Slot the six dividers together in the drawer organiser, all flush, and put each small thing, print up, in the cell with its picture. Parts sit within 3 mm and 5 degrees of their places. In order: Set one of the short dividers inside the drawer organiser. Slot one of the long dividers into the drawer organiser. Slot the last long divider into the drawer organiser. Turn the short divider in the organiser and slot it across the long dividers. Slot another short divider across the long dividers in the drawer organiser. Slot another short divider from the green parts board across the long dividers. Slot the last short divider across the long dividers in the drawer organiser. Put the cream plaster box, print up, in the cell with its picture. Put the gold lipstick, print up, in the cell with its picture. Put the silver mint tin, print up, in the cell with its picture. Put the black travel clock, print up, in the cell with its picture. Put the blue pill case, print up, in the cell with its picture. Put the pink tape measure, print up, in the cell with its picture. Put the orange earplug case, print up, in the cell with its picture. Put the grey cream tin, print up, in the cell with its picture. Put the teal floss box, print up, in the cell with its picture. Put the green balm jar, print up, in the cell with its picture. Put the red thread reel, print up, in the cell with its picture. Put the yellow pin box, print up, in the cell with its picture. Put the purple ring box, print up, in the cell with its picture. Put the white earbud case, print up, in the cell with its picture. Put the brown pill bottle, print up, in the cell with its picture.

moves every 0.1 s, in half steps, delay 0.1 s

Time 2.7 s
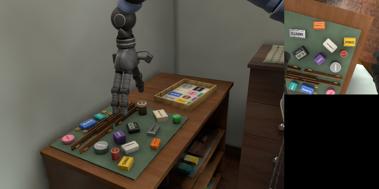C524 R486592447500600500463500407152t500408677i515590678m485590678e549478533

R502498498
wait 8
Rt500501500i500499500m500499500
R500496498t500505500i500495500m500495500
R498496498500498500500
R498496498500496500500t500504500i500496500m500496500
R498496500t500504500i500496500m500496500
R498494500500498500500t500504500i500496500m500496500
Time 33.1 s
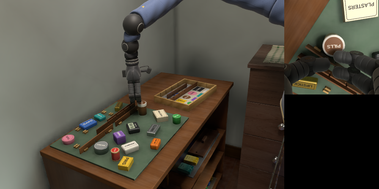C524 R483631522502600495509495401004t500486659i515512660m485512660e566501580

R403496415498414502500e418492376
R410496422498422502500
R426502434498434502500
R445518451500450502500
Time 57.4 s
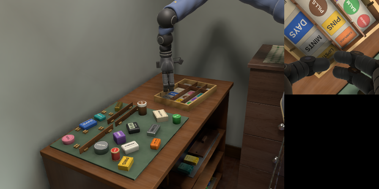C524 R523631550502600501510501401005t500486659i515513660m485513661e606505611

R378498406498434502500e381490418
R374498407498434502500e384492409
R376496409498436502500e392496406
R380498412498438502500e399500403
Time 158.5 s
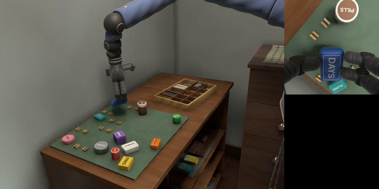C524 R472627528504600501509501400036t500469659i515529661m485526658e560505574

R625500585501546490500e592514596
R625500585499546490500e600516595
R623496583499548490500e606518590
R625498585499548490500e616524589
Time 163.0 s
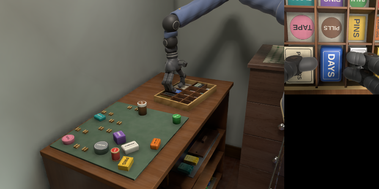C524 R540641574509599488431497428047t500464659i515534660m485533659e627517622

R499492496e495494497
R497482494
R488466488500498500500
R474448475
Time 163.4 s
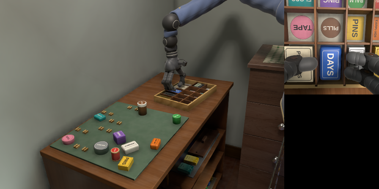C524 R540639574509599488431497428047t500464658i515534660m485534660e627515621

R456448460502494500500
R435466443504492501500e423476467
R415486425502490502500e399480456
R399496413502490502500e383486444
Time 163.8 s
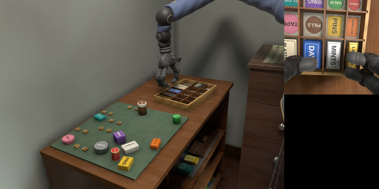C524 R528631565509599490435498424047t500464658i515534660m485534660e617510617

R390498407503488504500e378492435
R387498403503486506500e378494426
R387496401503486506500
R385494399503488506500
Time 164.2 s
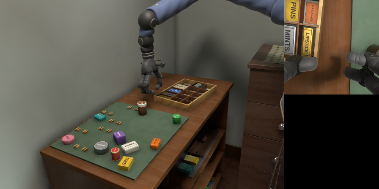C524 R505631546508599492442498419047t500464658i515534660m485534660e591507603

R387496401503488504500e388506407
R385498401503486506500e393504398
R385498401503486506500e398506393
R389498403503488506500e406512390
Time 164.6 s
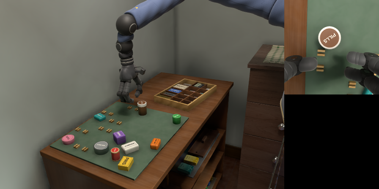C524 R480631525507600495450499413047t500464658i515534660m485534660e566506582

R385496401503488506500e408516382
R385496401503486506500e413520373
R387496403503486506500e421520368
R389498403503488506500e426528361
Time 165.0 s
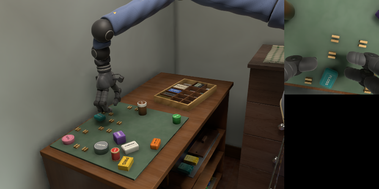C524 R455631505505600497459499409047t500464658i515534660m485534660e547509557

R394496410503488506500e438530363
R401496415503488508500e442544365
R408496424503490506500e452548363
R415498431503492506500
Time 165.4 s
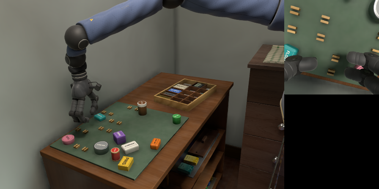C524 R433631486503600499467500406047t500464658i515534660m485534660e532514527

R422500436503492506500
R440510446503492506500
R456522462
R473528480501496504500
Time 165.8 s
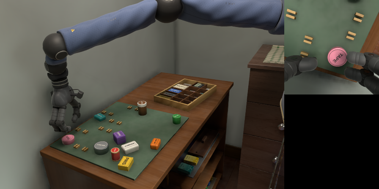C524 R418632473501600500473500404047t500464658i515534660m485534660e525524499

R487524492
R498512500
hold
R504498499
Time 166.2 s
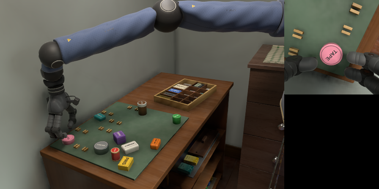C524 R415637471500600500474500403047t500464658i515534660m485534660e524532490

hold
R504500499
R504506501
R504514501
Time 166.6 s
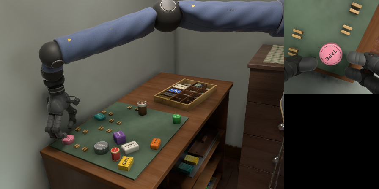C524 R415637471500600500474500403047t500464658i515534660m485534660e524531491

R506522501
R506526501
R506522501
R504516499
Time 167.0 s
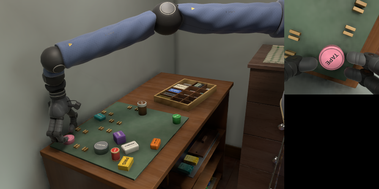C524 R415642472500600500474500403047t500464658i515534660m485534660e524534491

R504508499
hold
hold
hold
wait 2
